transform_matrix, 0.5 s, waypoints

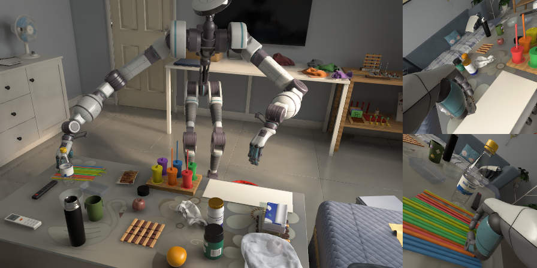R 544 -834 14, 7 -2 -100, 96 -25 8, 0, tips 24 44 133, 27 72 135, 8 54 93. L 799 209 219, 0 0 -100, -77 64 0, 21, tips 21 -37 153, 30 -79 155, 6 -79 155. Camera 2145 -167 967, -91 7 -41, 6 100 3
right matrix: 0.255 0.964 0.073 0.544 0.967 -0.255 -0.018 -0.834 0.001 0.075 -0.997 0.014; gripper: 0.000; thumb: 0.024 0.044 0.133; index: 0.027 0.072 0.135; middle: 0.008 0.054 0.093
left matrix: -0.643 -0.765 0.001 0.799 -0.765 0.643 -0.003 0.209 0.002 -0.003 -1.000 0.219; gripper: 0.021; thumb: 0.021 -0.037 0.153; index: 0.030 -0.079 0.155; middle: 0.006 -0.079 0.155

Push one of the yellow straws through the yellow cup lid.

right matrix: 0.255 0.964 0.073 0.547 0.967 -0.254 -0.017 -0.817 0.003 0.075 -0.997 0.013; thumb: 0.024 0.045 0.133; middle: 0.008 0.055 0.093
left matrix: -0.643 -0.766 0.001 0.799 -0.766 0.643 -0.003 0.209 0.002 -0.002 -1.000 0.219; gripper: 0.022
